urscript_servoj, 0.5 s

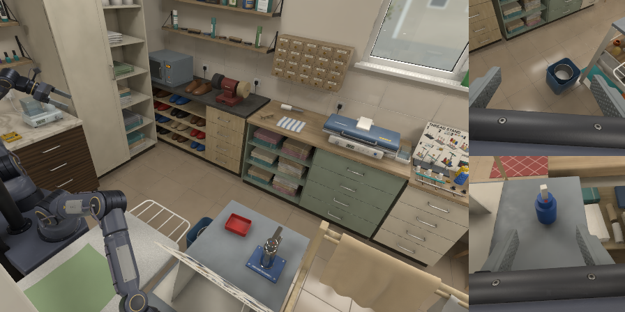R joints 81 42 -38 68 109 27 89, -36 -917 64, 1 -83 -56, -100 -2 0, 70. L joints -111 -41 -40 102 -57 73 -160, 391 138 429, 65 -54 -53, -64 -77 0, 110. Torso joints 477. Base. Camera -233 -1103 993, 73 36 -58, 49 -86 9
servoj([1.4065, 0.7403, -0.6686, 1.1871, 1.9050, 0.4684, 1.5593]) # right
rq_move(93) # right
servoj([-1.9332, -0.7156, -0.7022, 1.7880, -1.0020, 1.2765, -2.7866]) # left
rq_move(0) # left
set_torso([0.477])
set_base([0.000, 0.000, 0.0000])

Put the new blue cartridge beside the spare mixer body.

servoj([1.4501, 0.8421, -0.6559, 1.0150, 1.8092, 0.4457, 1.7138]) # right
